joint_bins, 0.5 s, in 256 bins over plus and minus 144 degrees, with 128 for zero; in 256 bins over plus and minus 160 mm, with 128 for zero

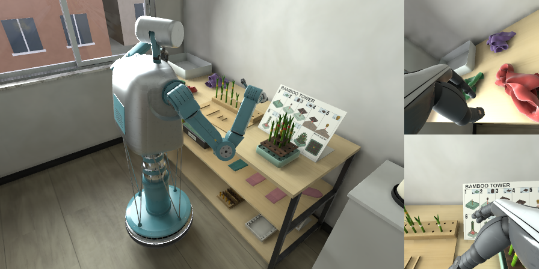R joints 33 31 9 124 59 -93 50, 495 -239 269, 12 69 -71, 99 -16 0, 96, tips 15 -12 123, 21 106 124, 4 106 125. L joints -22 63 64 135 62 -105 45, 325 498 266, 0 0 -100, -82 -57 0, 12, tips 15 -27 124, 15 -67 125, 6 -43 74. Torso joints 296. Base. Camera -367 -1104 879, 44 69 -57, 85 -53 2

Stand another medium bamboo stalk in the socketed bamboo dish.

128 128 128 128 128 128 128 255 128 128 128 128 128 128 128 128 128 128 128 128 128 128 128 128 34 128 128 128 128 128 128 128 128 128 128 125 152 141
